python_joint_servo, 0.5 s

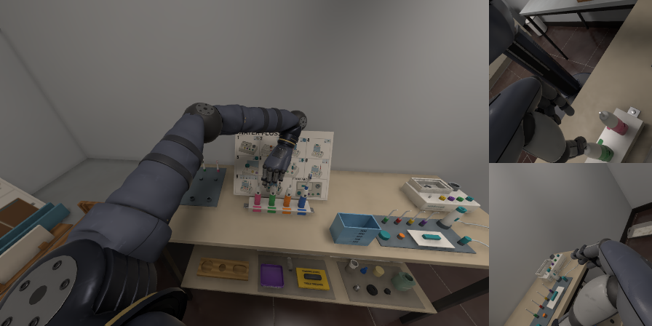R joints -37 32 77 129 99 -56 54, 339 -471 289, 71 67 -21, 69 -72 3, 96, tips 15 -12 123, 21 106 124, 4 106 125, -13 107 122, -28 104 102. L joints 106 25 -119 61 132 -112 -147, 534 235 166, -2 3 -100, 100 1 -2, 20, tips 15 -23 124, 15 -71 126, 6 -44 74, -10 -41 66, -22 -39 60. Torso joints 639. Base. Head 36 36. Camera 122 50 566, 66 47 -59, 58 -81 0
right.servo_j([-0.638, 0.554, 1.348, 2.258, 1.727, -0.985, 0.942])
right.gripper.move(0.096)
right.move_thumb(0.015, -0.012, 0.123)
right.move_index(0.021, 0.106, 0.124)
right.move_middle(0.004, 0.106, 0.125)
right.move_ring(-0.013, 0.107, 0.122)
right.move_little(-0.028, 0.104, 0.102)
left.servo_j([1.843, 0.443, -2.073, 1.061, 2.297, -1.958, -2.573])
left.gripper.move(0.020)
left.move_thumb(0.015, -0.023, 0.124)
left.move_index(0.015, -0.071, 0.126)
left.move_middle(0.006, -0.044, 0.074)
left.move_ring(-0.010, -0.041, 0.066)
left.move_little(-0.022, -0.039, 0.060)
torso.move(0.639)
base.move(0.000, 0.000, 0.000)
head.move(0.621, 0.627)

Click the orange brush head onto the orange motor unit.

right.servo_j([-0.638, 0.552, 1.347, 2.259, 1.725, -0.984, 0.941])
left.servo_j([1.937, 0.860, -2.117, 1.285, 2.440, -1.746, -1.945])
left.gripper.move(0.019)
left.move_thumb(0.016, -0.023, 0.124)
left.move_middle(0.006, -0.044, 0.073)
left.move_ring(-0.010, -0.040, 0.066)
left.move_little(-0.021, -0.039, 0.059)
head.move(0.620, 0.627)
